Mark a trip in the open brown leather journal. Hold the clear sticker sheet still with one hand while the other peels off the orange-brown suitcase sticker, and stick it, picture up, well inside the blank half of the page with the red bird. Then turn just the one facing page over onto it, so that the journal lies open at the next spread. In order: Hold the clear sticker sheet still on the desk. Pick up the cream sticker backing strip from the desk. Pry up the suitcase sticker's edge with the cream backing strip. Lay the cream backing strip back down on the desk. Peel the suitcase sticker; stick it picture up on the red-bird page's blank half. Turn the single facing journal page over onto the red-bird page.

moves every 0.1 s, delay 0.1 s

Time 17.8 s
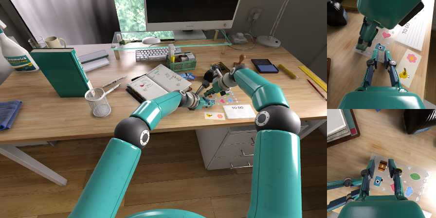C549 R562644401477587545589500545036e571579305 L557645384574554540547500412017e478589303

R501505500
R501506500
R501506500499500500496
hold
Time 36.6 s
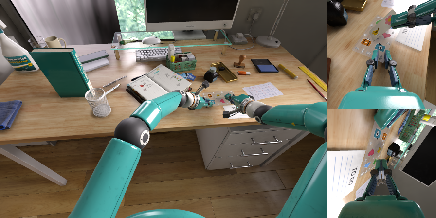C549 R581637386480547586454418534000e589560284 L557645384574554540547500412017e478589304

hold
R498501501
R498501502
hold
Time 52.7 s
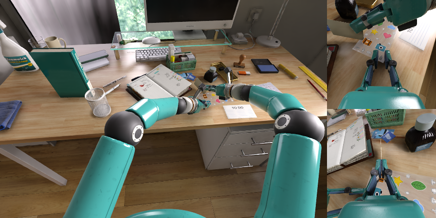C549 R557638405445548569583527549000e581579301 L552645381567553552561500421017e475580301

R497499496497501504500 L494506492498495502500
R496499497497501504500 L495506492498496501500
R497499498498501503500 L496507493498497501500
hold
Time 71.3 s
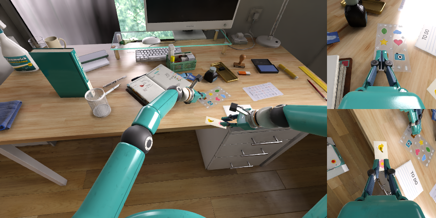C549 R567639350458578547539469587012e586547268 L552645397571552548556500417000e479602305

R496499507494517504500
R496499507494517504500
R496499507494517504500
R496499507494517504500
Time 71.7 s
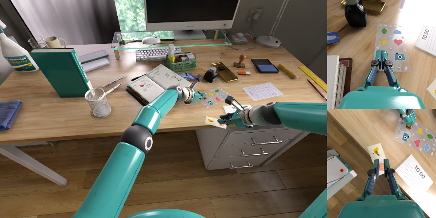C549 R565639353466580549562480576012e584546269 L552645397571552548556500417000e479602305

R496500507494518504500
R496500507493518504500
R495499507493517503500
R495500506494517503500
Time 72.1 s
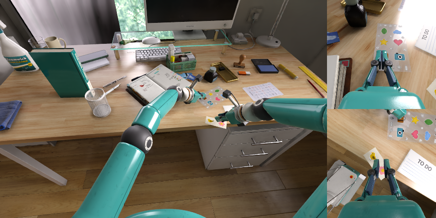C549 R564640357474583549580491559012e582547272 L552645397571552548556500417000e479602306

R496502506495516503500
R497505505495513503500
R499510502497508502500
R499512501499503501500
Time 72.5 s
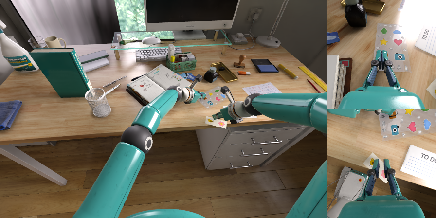C549 R562641359481586547591499540012e579548275 L552645397571552548556500417000e479602306

R500509502500499501500
R500502506501495501500
R500501510501491500500
R499501513501489500500
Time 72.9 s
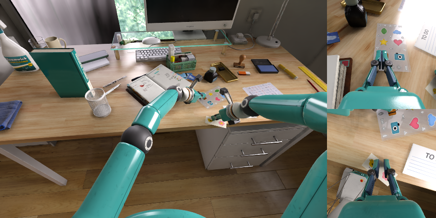C549 R562645361479586546591500541012e580550278 L552645397571552548556500417000e479602306

R499501513501489501500
R499501513501489501500
R499501511502490501500
R499501509502491501500
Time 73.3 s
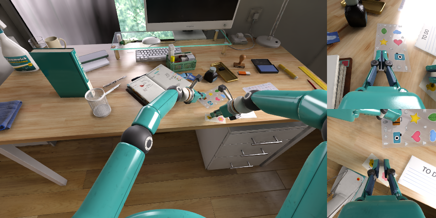C549 R561645367470585543583500556012e581554283 L552645397571552548556500417000e479602306

R500501506
hold
hold
hold
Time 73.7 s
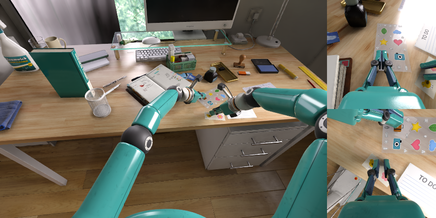C549 R561645369467585542579500561012e581556284 L552645397571552548556500417000e479602306

R500492500
R501484502500500500540
R505481513501499500540
R510484525502499501540
R514491537503499502536 L500499500
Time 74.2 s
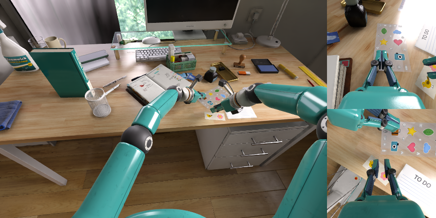C549 R563639373467584542578500562025e580557286 L552645397571552548556500417000e479602306

R517497543503499503500
R517499545504499503500
R517500545504499503500
R513506538503499502500
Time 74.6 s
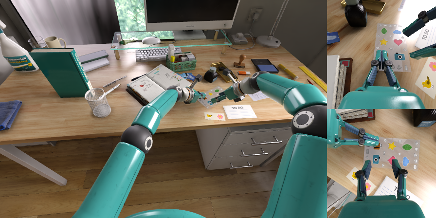C549 R569638389463581545577500563055e581568295 L552645397571552548556500417000e479602305

R507513530503499501500
R502514519
R500512510
R500508504
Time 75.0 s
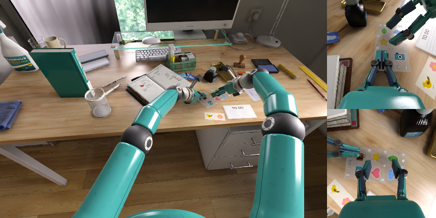C549 R572644402460579546576500565055e578590306 L552645397571552548556500417000e479602305

R500506501
R500506500 L500498499
L500498500
L501497500
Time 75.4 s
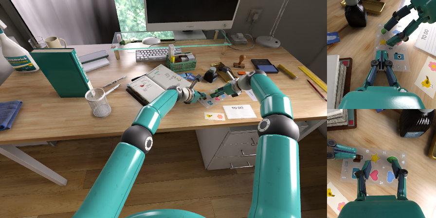C549 R572645403460579547576500564056e578590307 L552645397571552548556500417000e479602306

L501496499
L501496499
L501496499
L502496498
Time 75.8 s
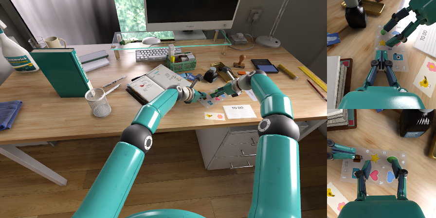C549 R572645403460579547576500564056e578590307 L552643397571551548556500417000e479600306

L502496498
L502495498
L502494498
L502493498
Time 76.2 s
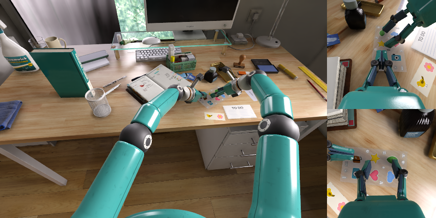C549 R572645403460579547576500564056e578590307 L553642396571551548556500417000e479598305

L502493498
L501491499
L501490499
L501491499
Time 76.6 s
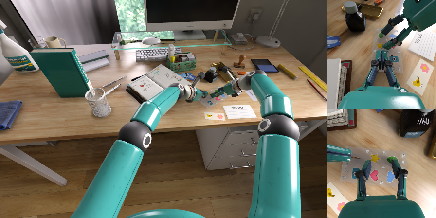C549 R572645403460579547576500564056e578590307 L553639395571551548556500417000e479595305

L501493500
L500495501
hold
hold
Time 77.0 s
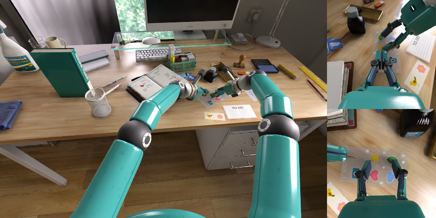C549 R572645403460579547576500564056e578590307 L553636395571552548556500417000e479594305

hold
hold
hold
L500500501
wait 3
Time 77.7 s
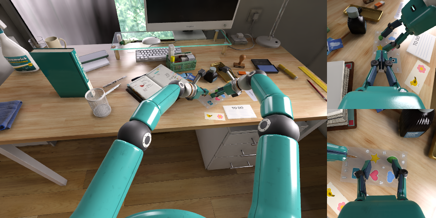C549 R572645403460579547576500564056e578590307 L553636395571552548556500417000e479594305

R503505499499504500500 L498495499
R506503498499507499500 L495490498
R509503496499510499500 L492484497
R512503494499512499500 L491482495
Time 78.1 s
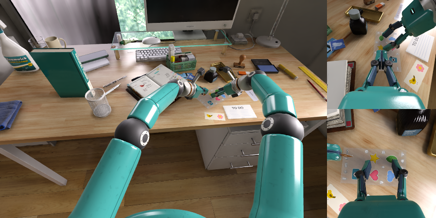C549 R573645403463579549580500560056e579588305 L552633394571551548556500417000e478591304

R513503493498513499500 L487479494499500500500
R513503493498514499500 L482479494498499499500
R512503494498514499500 L477482495497498498500
R512503494498513499500 L474487495496498497500
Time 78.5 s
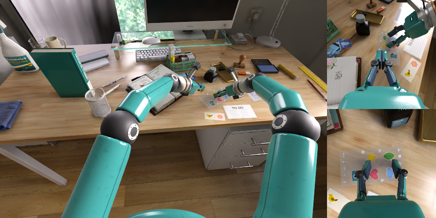C549 R578645401474580554590500543056e580580302 L545625392571551548557498418000e472581302

R510503494499511499500 L472493496495497496500
R508502495499509499500 L471497496495496496500
R506495496 L471499496494496496500
R502487498 L471499497494497495500
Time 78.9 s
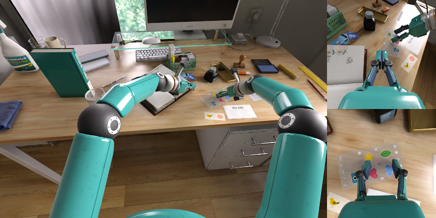C549 R581645399482581557595500530056e581575299 L532623390572551548561489421000e462572301

R494479499502497500500 L470500497494497495500
R485477499505493501500 L470499496494496495500
R478483499508489501500 L470499495494496495500
R473492499509486501515 L471499496495497496500
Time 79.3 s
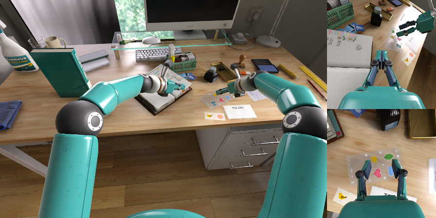C549 R577638399478578559593499536055e580571297 L519623389573549548564477426000e453568299

R471497500510485501500 L470499497495497496500
R471497500510485502500 L470500496494496495500
R472496499510485502500 L470499496494496495500
R471496498510484502500 L471500497494496495500
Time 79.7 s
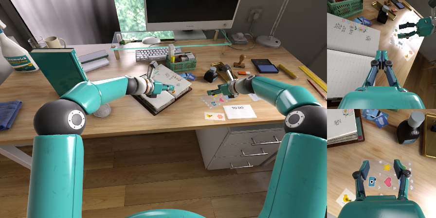C549 R565636399463568563583494555070e580569296 L506623388574548548566466432000e444566298

R471497499510484502500 L473504499494497495500
R471497500510485502500 L477508501495498496500
R470499502511485502500 L483511503496499497500
R470501504510485502500 L488512503497499497500
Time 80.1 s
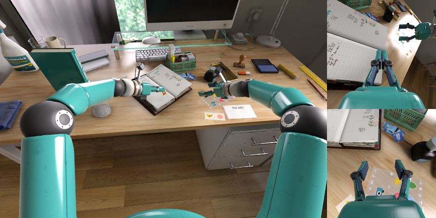C549 R551636399445556562567485573070e578572298 L495626388575547547566456439000e437568298

R471503506509486502500 L493510503
R474504507508488502500 L496507503499500499500
R480504506506490501500 L499503501
R486503505504493501500
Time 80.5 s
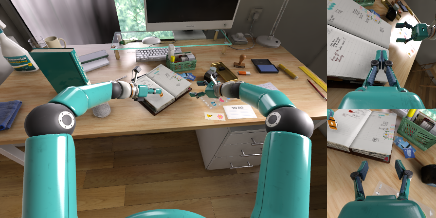C549 R540638402434549557555479581070e576578302 L492630390576546546565453440000e436571299

R492501503
hold
R500498499501500500500
hold
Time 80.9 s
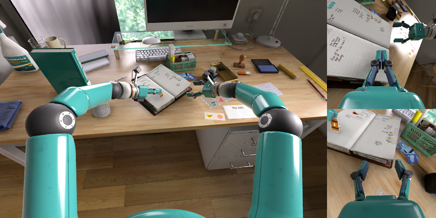C549 R537639403431547555551477583070e574582305 L492630389576546546565453440000e436571299

hold
hold
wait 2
L500497498
hold
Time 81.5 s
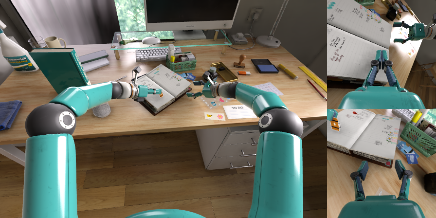C549 R537639403431547556551477583070e574582305 L492630389576546546565453440000e436571299

hold
hold
L498502501
L496504502
L496505503501500501500
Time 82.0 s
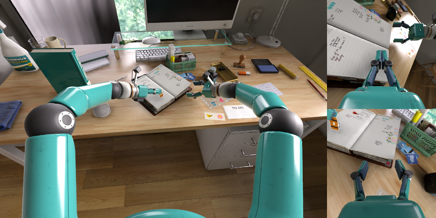C549 R537639403431547556551477583070e574582305 L492630389576546546565454440000e435571299

L496503503503500503500
L497502502505500505500
L498502501507500507500
L499503500509500510500
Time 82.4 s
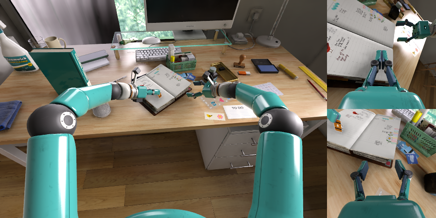C549 R537639403431547556551477583070e574582305 L490633391574547548567459438000e435572300

L499503500511500512500
L500502500511500512500
L500502499511500512500
L500501499511500512500
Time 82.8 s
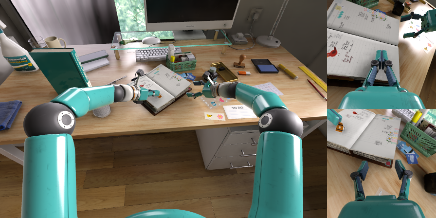C549 R537639403431547556551477583070e574582305 L490635391565551556572482433000e437568298

L501501498511500511500
L501501498508500508500
L500501498504500505500
L500499499502500503500
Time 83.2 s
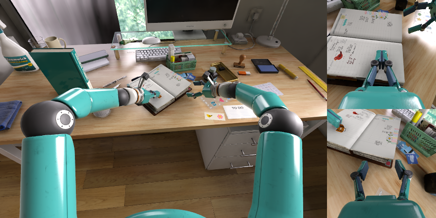C549 R537639403431547556551477583070e574582305 L490636391558552563573501432000e438566297

hold
hold
hold
L501499499503500502500
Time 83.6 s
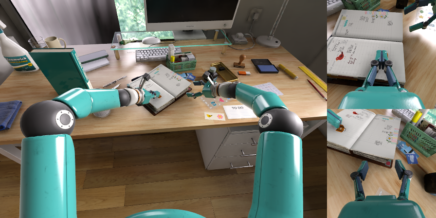C549 R537639403431547556551477583070e574582305 L490636391557552564573504432000e438566297

L501500499505500505500
L501501499504500505500
L501501499502500503500
L501501499501500501500
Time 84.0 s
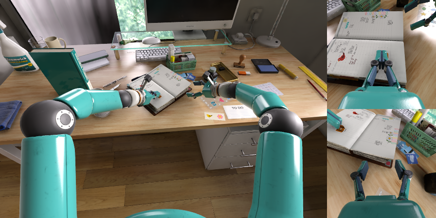C549 R537639403431547556551477583070e574582305 L491637391554552566573511432000e439565297

L500500499500500500524
L500498500498500498500
L500496500496500496500
L500496500495500494500
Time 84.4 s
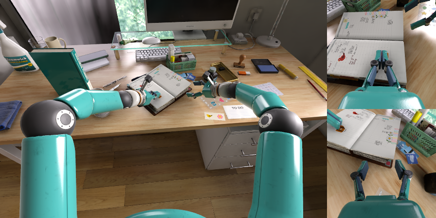C549 R537639403431547556551477583070e574582305 L491636391554552566573511432005e439565297

L499496500495500494500
L499495499496500496500
L501492498
L502491498
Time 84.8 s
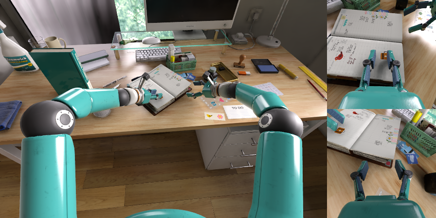C549 R537639403431547556551477583070e574582305 L491636391558552563573500432030e438566297

L502492497
L501495498
L501497499
hold
